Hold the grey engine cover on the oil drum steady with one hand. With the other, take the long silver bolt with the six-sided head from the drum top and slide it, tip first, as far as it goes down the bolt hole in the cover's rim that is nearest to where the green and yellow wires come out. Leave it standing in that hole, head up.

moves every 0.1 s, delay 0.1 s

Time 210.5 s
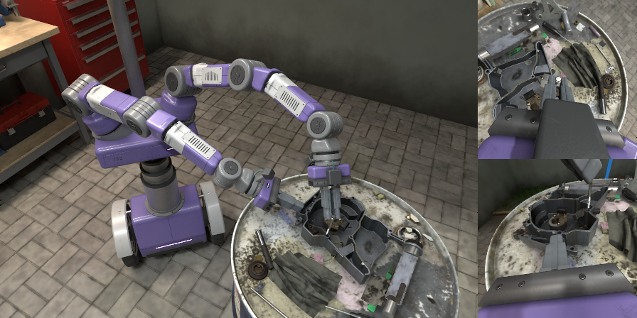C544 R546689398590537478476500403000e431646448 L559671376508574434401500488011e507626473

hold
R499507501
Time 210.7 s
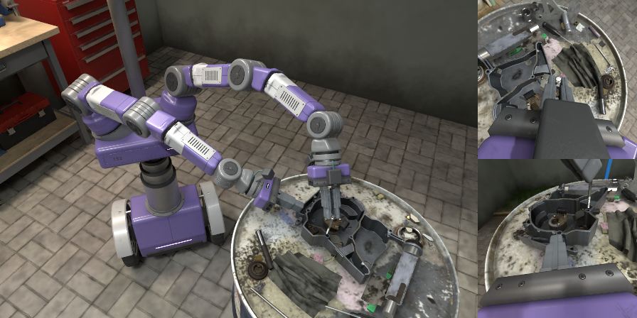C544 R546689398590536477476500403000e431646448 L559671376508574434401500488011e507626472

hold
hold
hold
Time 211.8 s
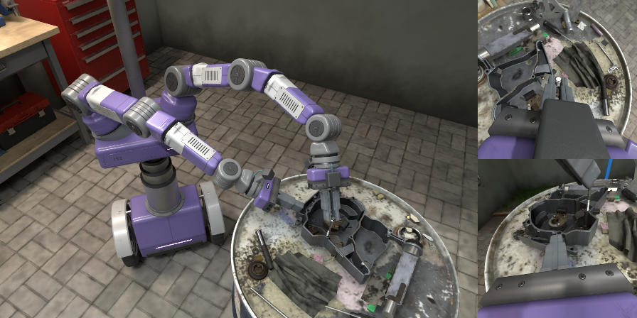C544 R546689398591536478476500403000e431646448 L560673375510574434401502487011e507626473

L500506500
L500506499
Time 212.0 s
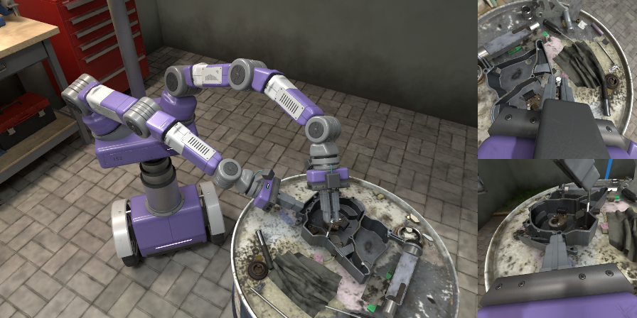C544 R546689398591536478476500403000e431646448 L560674376510574434401502488011e508626473

L501506499
L501506500
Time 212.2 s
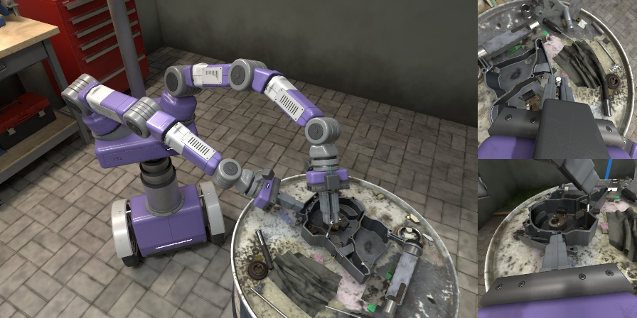C544 R546689398591536478476500403000e431646448 L560676375510574434401502487011e508626473

L501506500
L500506500
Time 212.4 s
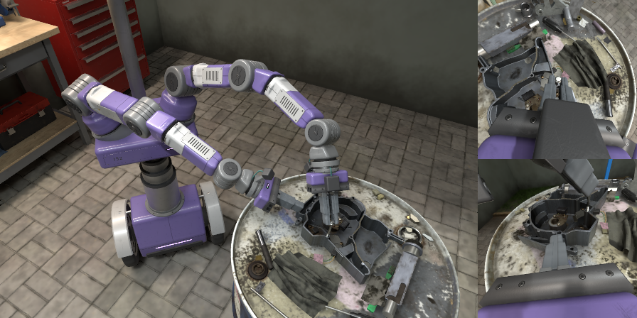C544 R546689398591536478476500403000e431646448 L560677375510574434401502487011e508627473

L500506500
L500506500
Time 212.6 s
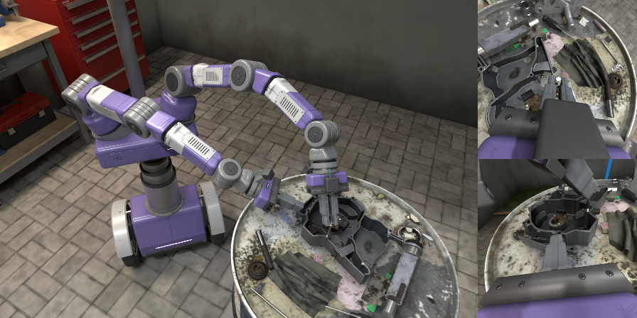C544 R546689398591536478476500403000e431646448 L560678375510574434401502487011e508627473

L500506499
L501506499
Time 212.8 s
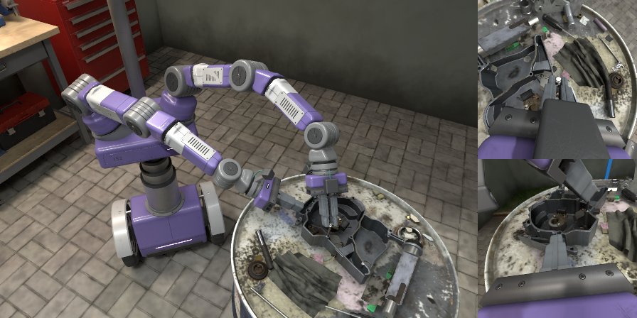C544 R546689398591536478476500403000e431646448 L560679375510574434401502487011e508627473

L501506500
L500506500
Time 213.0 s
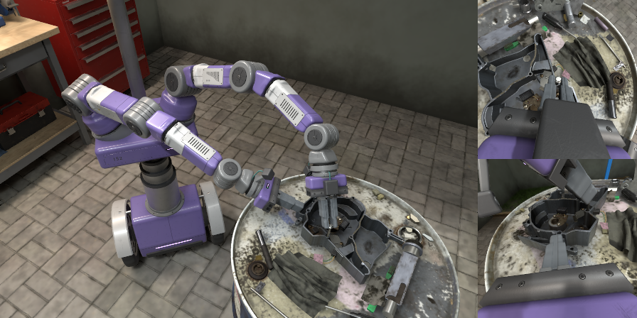C544 R546689398591536478476500403000e431646448 L560680375510574434401502487011e508628473

L500505499
L500505499
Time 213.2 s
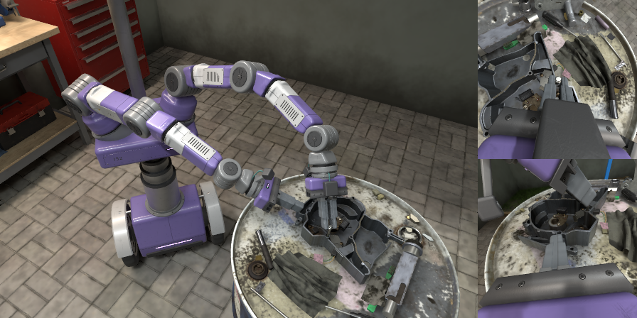C544 R546689398591536478476500403000e431646448 L560682375510574434401502487011e509628473

L500506500
L500506500
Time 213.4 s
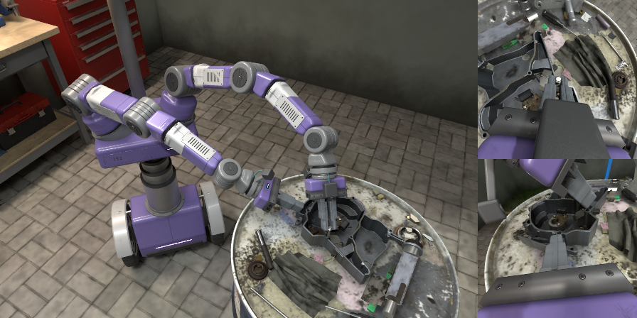C544 R546689398591536478476500403000e431646448 L560683375510574434401502487011e509628473

L500506499
L501506499
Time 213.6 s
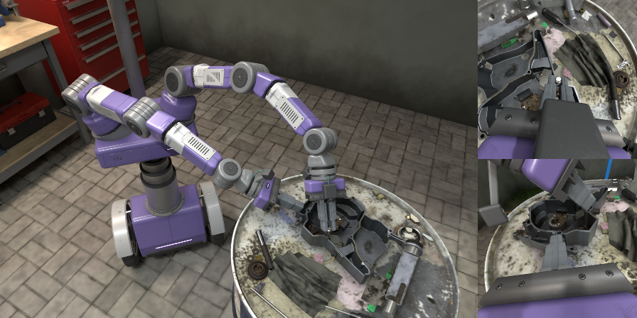C544 R546689398591536478476500403000e431646448 L559684375510574434401502487011e509629473

L501505500
L501505500
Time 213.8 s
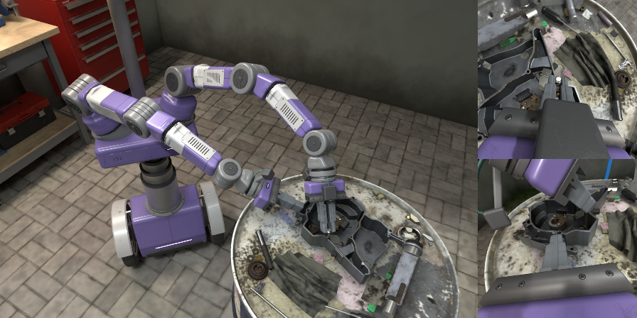C544 R546689398591536478476500403000e431646448 L560685375510574434401502487011e509629473

L500506500
L500505500
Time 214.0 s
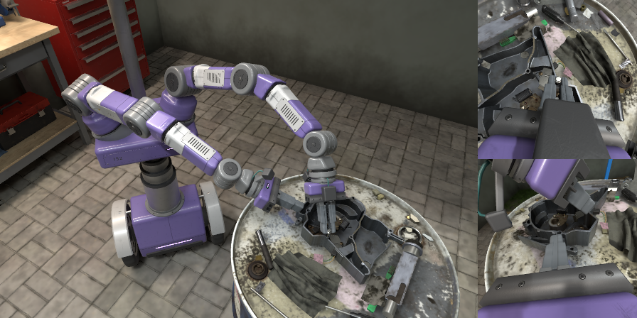C544 R546689398591536478476500403000e431646448 L560687375510574434401502487011e509630473

hold
hold
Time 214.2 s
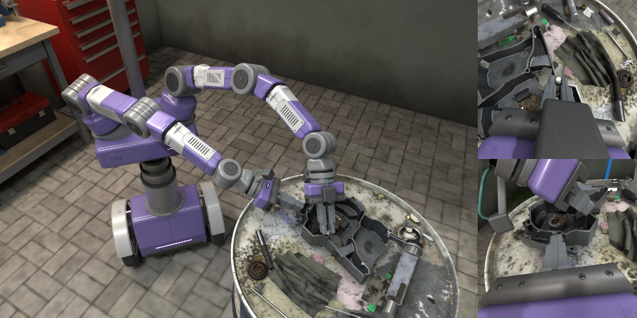C544 R546689398591536477476500403000e431646448 L560687375510574434401502487011e510630473

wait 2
L501502499
hold
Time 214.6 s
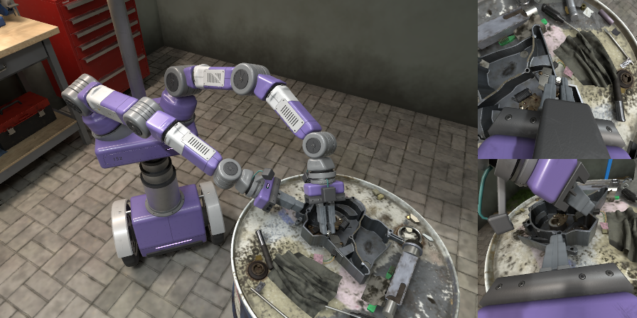C544 R546689398591536477476500403000e431646448 L560687375510574434401502487011e510630473

hold
L500503500500500500517
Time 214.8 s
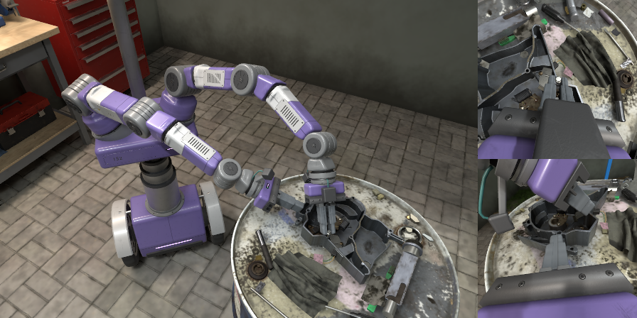C544 R546689398591536477476500403000e431646448 L560687375510574434401502487011e510630473

hold
hold
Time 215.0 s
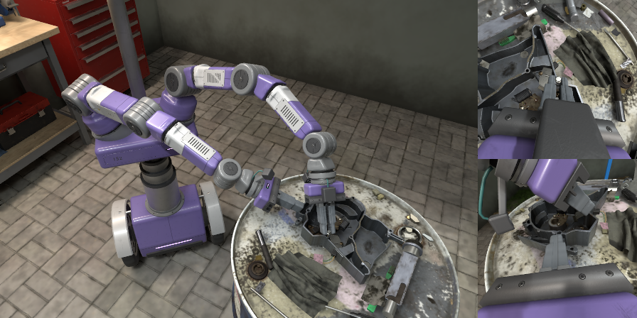C544 R546689398591536477476500403000e431646448 L560687375510574433401502487011e510630473

hold
hold
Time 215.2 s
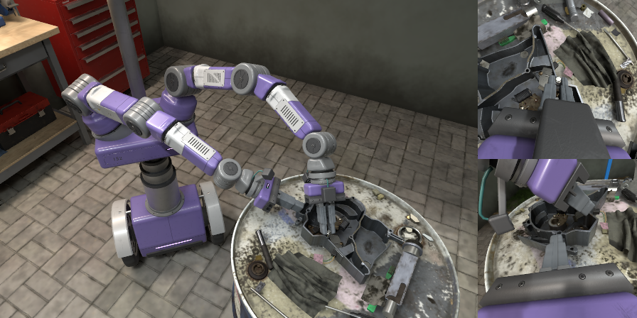C544 R546689398591536477476500403000e431646448 L560687375510574433401502487022e510630473

hold
R498506502 L501499500
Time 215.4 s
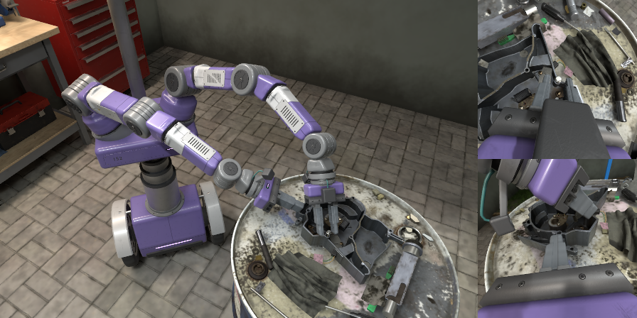C544 R546689398591536477476500403000e431646448 L560688375510574434401502487028e510630473

R496500502 L500493504
R493492503501499502520 L499485508
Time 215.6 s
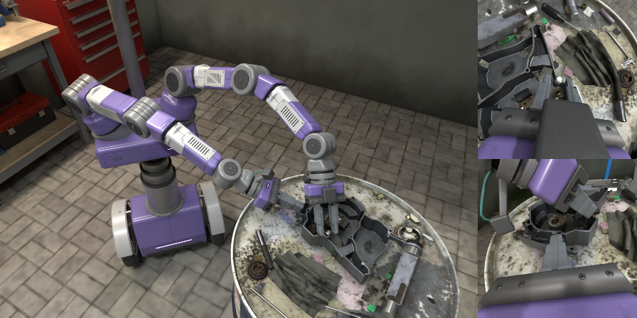C544 R545689398590536478476500403000e430645447 L560687376510574434401502487028e510629474

R486481504501500501500 L498474513
R481473504500500500540e478460489 L497467516500500500517
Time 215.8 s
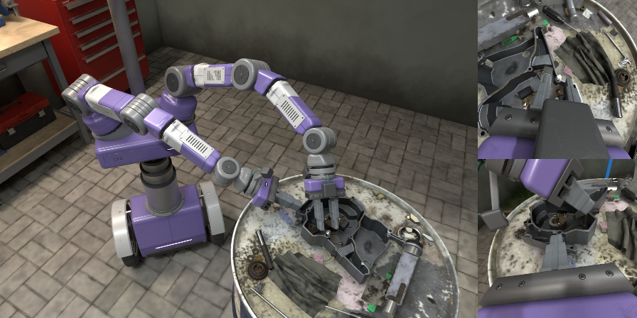C544 R543685398590537478476500403002e428639446 L559681379510574434401502487028e509624477

R476473506500500500540e475459489 L497464516
R476477507500500500540e476463494 L497466514501500500532
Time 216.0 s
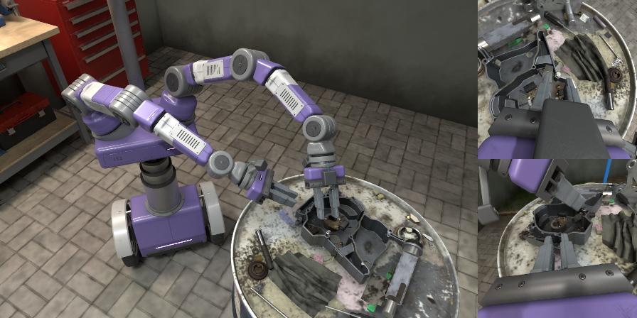C544 R539680399590537478476500403023e425634444 L559675381510574433401502487028e509621479

R479483506500499501529e483470500 L498473511
R484488504e489478504 L499481508
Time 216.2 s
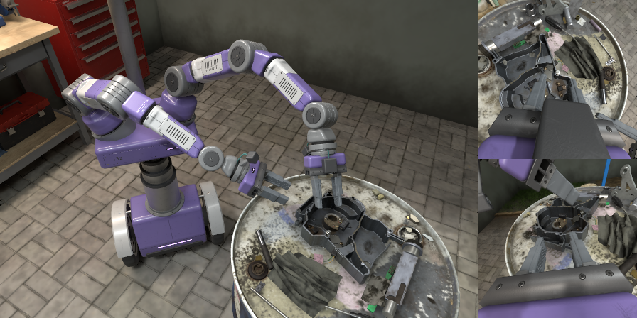C544 R534676401590537478476500403052e420626443 L558668384510574434401502487048e507616482

R492494502500500500500e495488503 L500490504
Re498497500 L500497501
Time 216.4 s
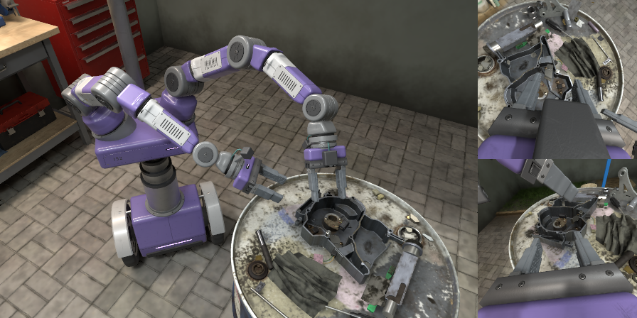C544 R531673401590538478476500403060e417621444 L558664386510575434401502487060e507613483

hold
hold
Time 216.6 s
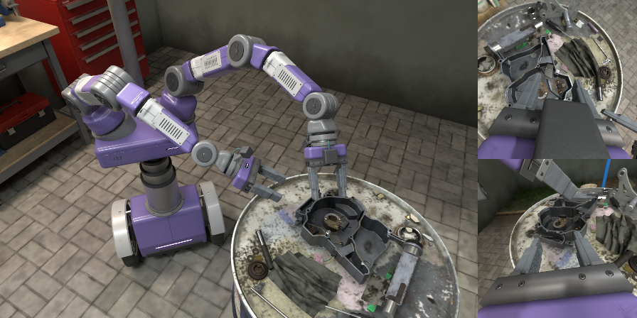C544 R531673401590537478476500403060e417620444 L558664386510575434401502487060e506612483

hold
hold
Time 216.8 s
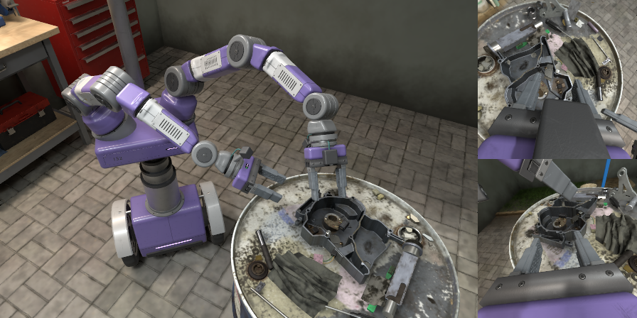C544 R531673401590537478476500403060e417620444 L558664386510575434401502487060e506613483

hold
hold
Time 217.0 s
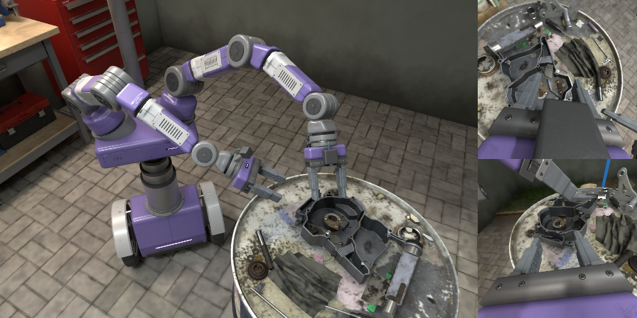C544 R531673401590537478476500403060e417620444 L558664386510575434401502487060e506613483

hold
hold
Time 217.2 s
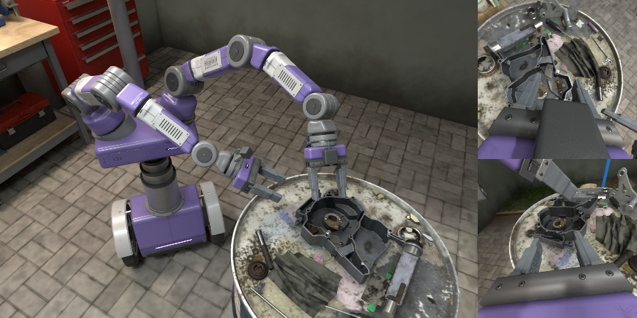C544 R531673401590537478476500403060e417620444 L558664386510575434401502487060e506613483

hold
hold
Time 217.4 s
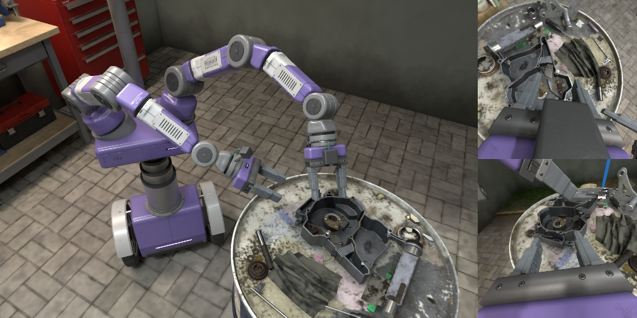C544 R531673401590537478476500403060e417620444 L558664386510575434401502487060e506613483

done
